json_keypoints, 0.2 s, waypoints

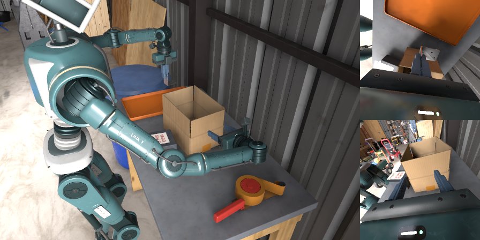R 515 -216 972, -13 97 -19, 99 13 -1, 70. L 457 224 1034, 1 1 -100, 99 16 1, 2. Base. Camera 41 -947 1609, 32 76 -56, 92 -39 -1
{"right": {"points": [530.5, -332.9, 995.0, 470.7, -221.9, 972.1, 559.8, -210.4, 971.1]}, "left": {"points": [456.3, 222.6, 1154.3, 468.0, 225.3, 1034.4, 446.7, 221.9, 1034.2]}, "base": [0.0, 0.0, 0.000]}

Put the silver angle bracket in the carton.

{"right": {"points": [530.4, -333.0, 994.6, 470.6, -222.0, 971.8, 559.7, -210.6, 970.9]}, "left": {"points": [476.5, 182.2, 1201.8, 487.1, 184.4, 1081.9, 467.0, 181.5, 1081.8]}, "base": [0.0, -0.1, 0.000]}
